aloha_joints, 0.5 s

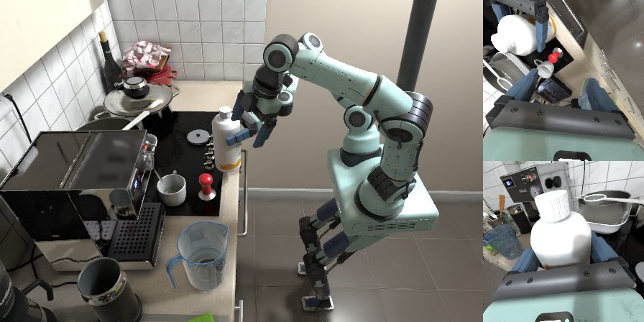R joints 30 35 76 123 29 -44 105, 453 55 189, 86 49 -18, 49 -87 0, 86. L joints 24 5 52 74 152 -86 -123, 378 180 293, 31 -7 -95, -56 79 -24, 94. Torso joints 293. Camera 381 857 788, 1 -74 -67, -100 -2 0
[0.416, 0.079, 0.905, 1.284, 2.649, -1.505, -2.148, 1.00, 0.530, 0.611, 1.320, 2.147, 0.512, -0.776, 1.831, 0.92, 0.293]

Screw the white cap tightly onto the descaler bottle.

[0.552, -0.103, 0.784, 1.398, 2.865, -1.324, -2.346, 1.00, 0.400, 0.701, 1.133, 1.863, 0.564, -0.971, 1.776, 0.84, 0.293]
